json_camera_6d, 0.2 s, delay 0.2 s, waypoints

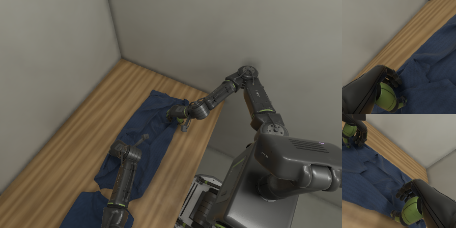R 18 40 992, -5 49 87, -85 -48 22, 32, tips 15 23 125, 21 70 125, 4 71 126, -13 71 122, -28 73 109. L -242 193 956, -6 50 86, 79 56 -27, 31, tips 15 -24 124, 21 -70 125, 4 -70 125, -13 -70 122, -27 -72 109. Base. Camera 984, 5 -50 -87
{"right": {"position": [0.018, 0.040, 0.992], "rotation": [-0.528, 0.727, -0.438, -0.848, -0.483, 0.219], "gripper": 0.032, "thumb": [0.015, 0.023, 0.125], "index": [0.021, 0.070, 0.125], "middle": [0.004, 0.071, 0.126], "ring": [-0.013, 0.071, 0.122], "little": [-0.028, 0.073, 0.109]}, "left": {"position": [-0.242, 0.193, 0.956], "rotation": [0.614, -0.665, 0.425, 0.787, 0.556, -0.268], "gripper": 0.031, "thumb": [0.015, -0.024, 0.124], "index": [0.021, -0.070, 0.125], "middle": [0.004, -0.070, 0.125], "ring": [-0.013, -0.070, 0.122], "little": [-0.027, -0.072, 0.109]}, "base": [0.000, 0.000, 0.000]}

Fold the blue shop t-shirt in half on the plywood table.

{"right": {"position": [0.014, 0.049, 0.984], "rotation": [-0.528, 0.727, -0.439, -0.848, -0.483, 0.219], "gripper": 0.026, "thumb": [0.015, 0.026, 0.124], "index": [0.021, 0.068, 0.125], "middle": [0.004, 0.067, 0.125], "ring": [-0.013, 0.069, 0.122], "little": [-0.027, 0.071, 0.109]}, "left": {"position": [-0.243, 0.180, 0.932], "rotation": [0.614, -0.665, 0.425, 0.787, 0.556, -0.268], "gripper": 0.031, "thumb": [0.015, -0.023, 0.124], "index": [0.021, -0.071, 0.126], "middle": [0.004, -0.069, 0.125], "ring": [-0.013, -0.070, 0.122], "little": [-0.027, -0.072, 0.109]}, "base": [0.000, 0.000, 0.000]}
